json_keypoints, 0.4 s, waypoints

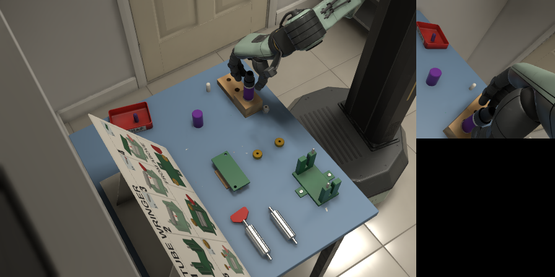R 540 152 120, 0 0 -100, 44 -90 0, 39, tips 20 27 148, 31 85 150, 8 86 150, -13 49 80. Base. Camera 900 868 1036, -17 -53 -83, -93 37 -4
{"arm": {"points": [540.2, 152.2, 240.5, 527.3, 178.4, 120.4, 553.3, 125.7, 120.5], "thumb": [19.5, 27.4, 148.5], "index": [30.5, 84.9, 149.8], "middle": [8.1, 85.6, 149.8], "ring": [-13.3, 48.5, 79.6]}, "base": [0.0, 0.0, 0.000]}

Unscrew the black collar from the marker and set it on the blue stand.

{"arm": {"points": [540.3, 152.2, 240.9, 529.7, 174.2, 120.9, 551.4, 130.1, 120.9], "thumb": [19.5, 31.4, 148.5], "index": [30.5, 80.6, 149.7], "middle": [8.1, 79.3, 149.8], "ring": [-13.3, 48.5, 79.7]}, "base": [0.1, 0.0, 0.000]}
